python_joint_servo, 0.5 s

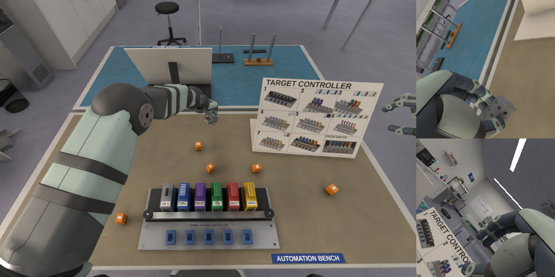R joints 170 30 -67 117 -78 -8 -59, 422 -422 1182, 61 22 -76, 71 26 65, 32, tips 13 17 105, 20 61 105, 5 62 105, -8 34 55. L joints 111 -14 10 60 -5 -15 -14, 654 -14 934, 0 1 -100, -85 52 1, 15, tips 12 -26 104, 20 -53 105, 5 -54 104, -8 -34 50. Torso joints 767. Base. Head 0 53. Camera 129 -3 1493, 60 0 -80, 0 -100 0
right.servo_j([2.971, 0.515, -1.166, 2.043, -1.357, -0.133, -1.029])
right.gripper.move(0.032)
right.move_thumb(0.013, 0.017, 0.105)
right.move_index(0.020, 0.061, 0.105)
right.move_middle(0.005, 0.062, 0.105)
right.move_ring(-0.008, 0.034, 0.055)
left.servo_j([1.942, -0.243, 0.178, 1.055, -0.089, -0.256, -0.237])
left.gripper.move(0.015)
left.move_thumb(0.012, -0.026, 0.104)
left.move_index(0.020, -0.053, 0.105)
left.move_middle(0.005, -0.054, 0.104)
left.move_ring(-0.008, -0.034, 0.050)
torso.move(0.767)
base.move(0.000, 0.000, 0.000)
head.move(-0.002, 0.918)

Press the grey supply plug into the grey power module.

right.servo_j([2.970, 0.516, -1.165, 2.041, -1.356, -0.133, -1.027])
right.move_index(0.020, 0.062, 0.106)
right.move_middle(0.004, 0.062, 0.105)
right.move_ring(-0.008, 0.034, 0.056)
left.servo_j([2.245, -0.132, 0.108, 1.605, -0.382, -0.147, -0.594])
left.gripper.move(0.000)
left.move_thumb(0.015, -0.041, 0.099)
left.move_index(0.019, -0.044, 0.102)
left.move_middle(0.005, -0.047, 0.101)
left.move_ring(-0.008, -0.035, 0.048)
